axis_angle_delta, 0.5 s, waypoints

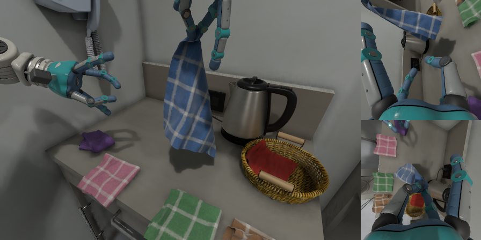R 481 101 484, 38 37 -85, 70 -72 -1, 0, tips 0 -3 124, 75 0 122, 0 6 128, -75 0 122. L 474 288 355, 39 -85 -35, -88 -24 -40, 26, tips 0 20 123, 97 0 108, 0 -20 123, -92 0 112. Base. Head 17 32. Camera 162 27 508, 81 25 -52, 30 -95 0

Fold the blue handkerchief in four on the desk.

right position: 0.1 0.7 1.4; rotation: -0.51 0.50 -0.70 3.3; thumb: 0.0 1.8 -1.3; index: 0.0 0.0 0.0; middle: 0.0 -3.2 -2.1; ring: -0.1 0.0 0.0
left position: -1.2 -0.7 -3.3; rotation: -0.75 0.59 0.28 18.1; gripper: 2.6; thumb: 0.0 0.0 0.0; middle: 0.0 0.0 0.0; ring: -0.4 0.0 -0.4
base: 0.0 0.0 0.0
